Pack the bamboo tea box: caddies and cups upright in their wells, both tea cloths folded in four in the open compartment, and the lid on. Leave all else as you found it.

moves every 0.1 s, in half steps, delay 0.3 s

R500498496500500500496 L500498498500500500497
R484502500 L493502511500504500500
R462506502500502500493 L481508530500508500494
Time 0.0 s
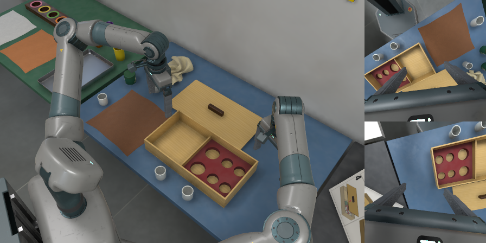C550 R571739408500600500453500588128e557686325 L478734471500600500453500588128e401680504

R429514510500504500500 L467516560500514500500
R399518516500506500492 L454524588500520500495
R379522520500506500500 L446530607500524500500
R369524519500506500493 L441534616502528500494e429572516
R367526519500506500500 L441534618502528500500e431566510
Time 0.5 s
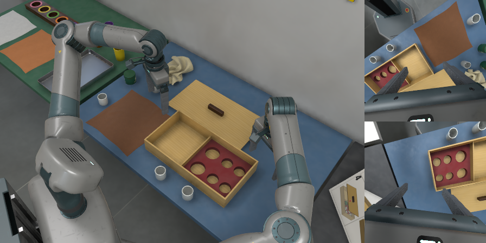C550 R563741409500600500454500589109e557686325 L475736479500600500459500591114e396686507

R367526517500506502493e486490536 L439534618502528500495e434560506
R367526519502506502500e483490542 L441534618502528500500
R369526519500506502492e479488549 L439534618502528500494
R367528519500506502500e476490555 L439534618502528500500
R367526519500506502493e471490562 L439534618502528502494
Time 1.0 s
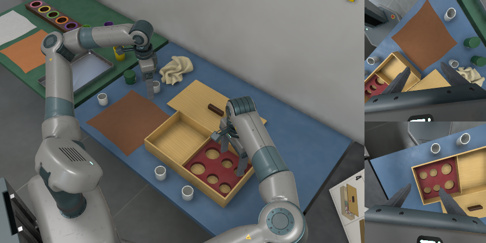C550 R536747414501600500458500591095e555684331 L463743503500600499477501597103e381700509

R367526519500506502500e467490566 L441534619502528502500
R367526519500506502493 L441534619502528502495
R369526519500506502500 L441532619504528500500
R367528519500506502494 L439532618504528500495
R371534517500506502500 L441536618504528500500
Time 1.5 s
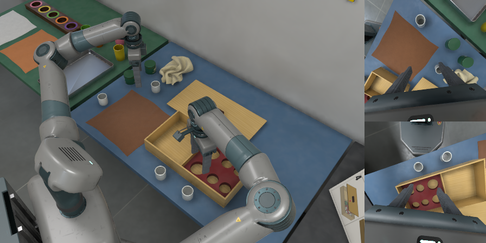C550 R509752419501600500463500593073e548681343 L451751528500600499497501600086e372710508

R375544516502506502500e447502581 L443544613502526500500
R397552514e452508572 L453550598502520500500
R425558511 L464552573502514500500
R456546505500502500500 L479542545504508500500
R480528500 L490524521
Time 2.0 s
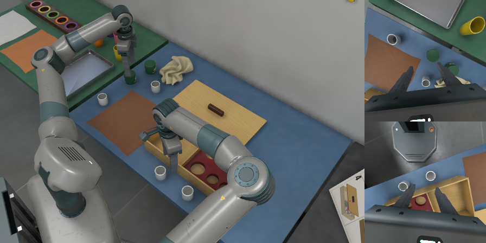C550 R484760423500600500466500594067e538680359 L439760551500600498516501599081e369715508

hold
R498502496
hold
hold
hold
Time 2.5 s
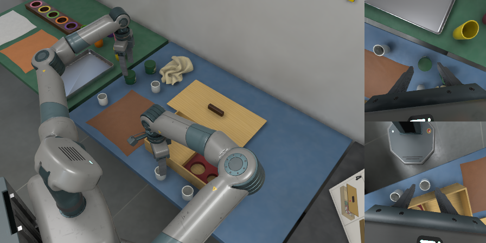C550 R478767424500600500467500595067e536682364 L436765558500600500519500598081e369716508

hold
R500496496 L499494494
hold
R500496496
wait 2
L502522496500500500497
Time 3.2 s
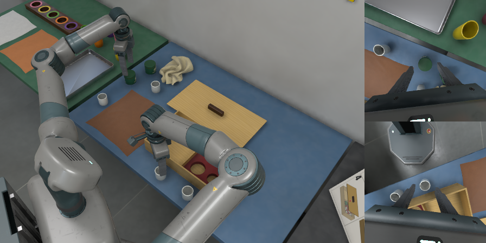C550 R478766424500600500467500594067e536682364 L436765557500600500519500598081e369716508

L504546496
L503568494
L504570496
L502550496
hold
L500506496500500500497
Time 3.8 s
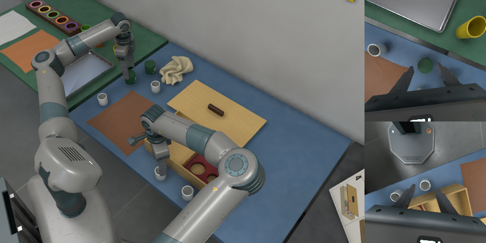C550 R478766424500600500467500594067e536682364 L437774557500600500519500598078e368719508

L500498496500500500471
hold
hold
hold
L500496498500500500493
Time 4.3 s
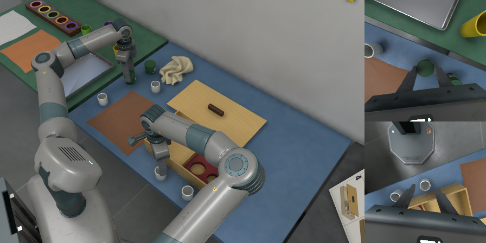C550 R478766424500600500467500594067e536682364 L437778557500600500519500598054e367720508

L500496498500500500504
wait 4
R500474496 L498470496
R505452493 L500440496
R532438478 L500400496e516466502
R562442459 L503376490
R590456441 L518372468
R605470432 L533386440
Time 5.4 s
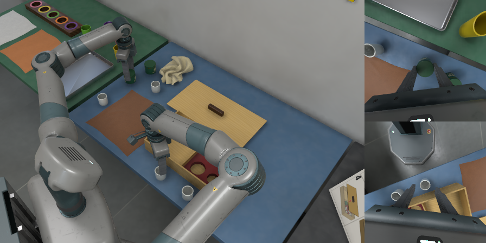C550 R479762423500600500467500594067e536679361 L437773557500600500519500598054e368718508

R610480427e562508394 L552424409
R612484427500500500500e558510391 L564458390
R612484427e552512389 L571484379
R612482427e548516390 L574494373
R614484424e542518391 L574498371
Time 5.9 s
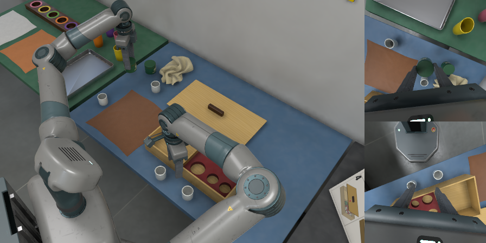C550 R497755412500600500467500594067e549679341 L443752547500600500519500598054e372711508

R614484424e536520393 L574498371
R614486426e530520396 L574498371
R612484427e525522399 L576498370
R612484427e519522403 L576498370
R612484427e515524406 L576498370
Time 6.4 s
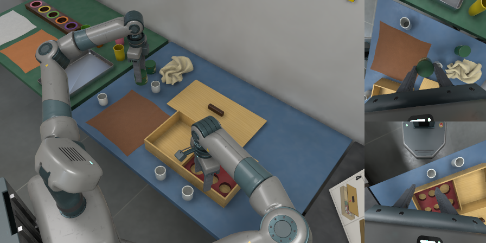C550 R521752397500600501467499594067e557682317 L458750522500600501519499598054e378706509

R612484427e510522410 L576498370
R612484427 L576500370
R612484427 L575500369
R611484429 L576500370e603444486
R596486439 L576498370e610440479
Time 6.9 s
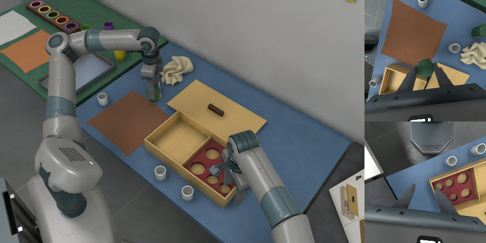C550 R544749383499600500467499594067e560687297 L473750497500600501519499598054e392696510

R575488449 L576498370
R544492467 L576498370
L576500370
L576500372e627452453
L576500372e627452445
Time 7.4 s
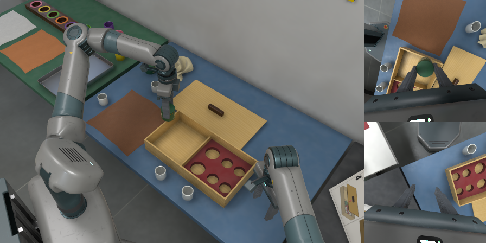C550 R564746370499600500467499594067e561691285 L489750471500600501519499598054e414684506

L576498372
L574502373
L569518383
L559538399e608494441
L540564431
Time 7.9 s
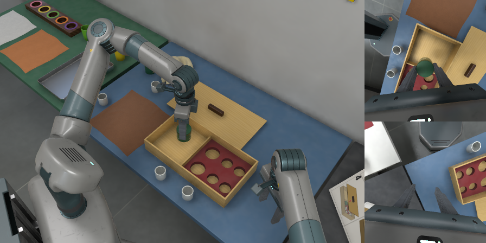C550 R566746369500600500467500594067e560690285 L504750446500600500519500598054e439675495

R498498500 L520584461
L506588485
L500580496
L498552500500500500500
hold
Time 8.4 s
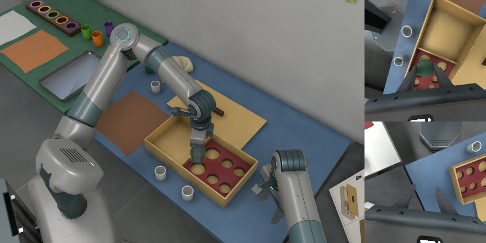C550 R566746369500600500467500594067e561690285 L514761429500600500519500598054e455677488

L498506498
hold
hold
hold
hold
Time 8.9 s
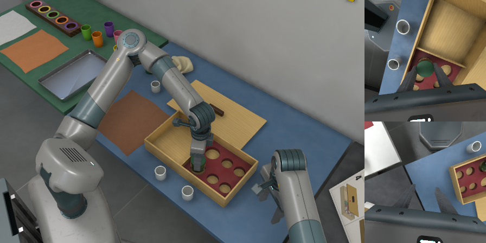C550 R566746369500600500467500594067e561690285 L514770429500600500519500598054e457681489

L498498500
hold
R496498502 L496500502
hold
L496500502
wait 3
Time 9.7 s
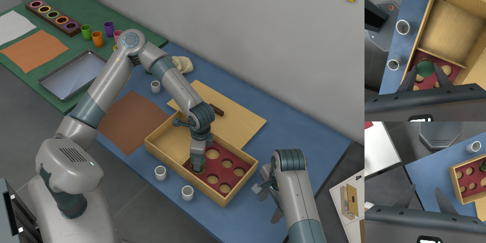C550 R565746369500600500467500594067e561690285 L514770429500600500519500598054e457681489

hold
L500502498
L500506498
L500510498
L498512498
L498512498
L498512500
L498512500
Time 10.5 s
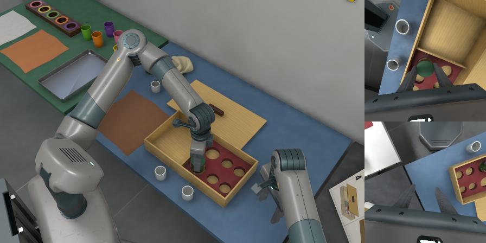C550 R565746369500600500467500594067e561690285 L514772429500600500519500598054e458682489

L498514500e506504497
L498514498
L498514498
L498512498
hold
